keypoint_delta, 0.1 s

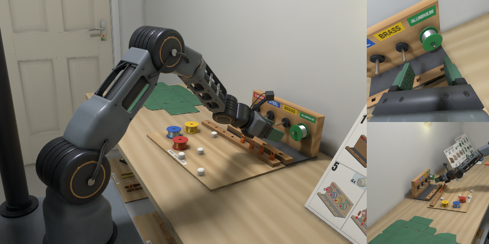R 294 420 1000, 87 45 21, 20 7 -98, 66. Base. Camera 1314, 1 37 93, 100 -2 0

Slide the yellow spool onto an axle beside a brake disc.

R482485517498519488481528486 B500500500
